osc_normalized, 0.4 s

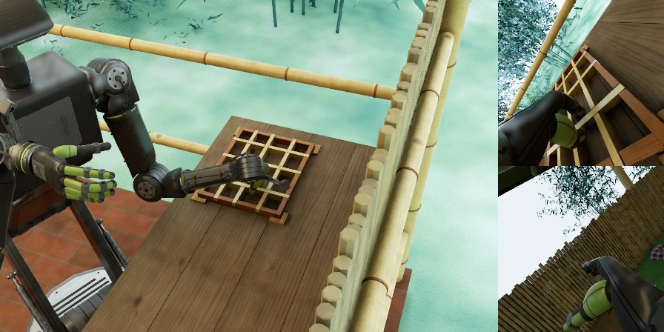R 449 -26 1297, 49 86 -11, 87 -47 15, 96, tips 15 -12 123, 21 106 124, 4 106 125, -13 107 122, -28 104 102. L 316 471 800, -26 -6 -96, 42 -91 -5, 10, tips 15 -34 123, 24 -59 126, 6 -59 125, -10 -40 59, -19 -35 60. Base. Camera 1229 -380 1998, -55 50 -66, 69 72 -3

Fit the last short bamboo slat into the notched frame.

[0.000, 0.000, 0.000, 0.000, 0.000, 0.000, -1.00, 0.000, 0.000, 0.000, 0.000, 0.000, 0.000, 0.000, 0.000, 0.000, 0.000, 0.000, 0.000, 0.000, 0.000, 0.000, 0.000, 0.003, -0.002, 0.000, 0.000, 0.000, 0.47, -0.001, 0.041, 0.004, 0.000, -0.039, 0.000, 0.000, -0.040, 0.004, 0.001, 0.000, 0.033, -0.009, -0.013, -0.006, 0.000, 0.000, 0.000]
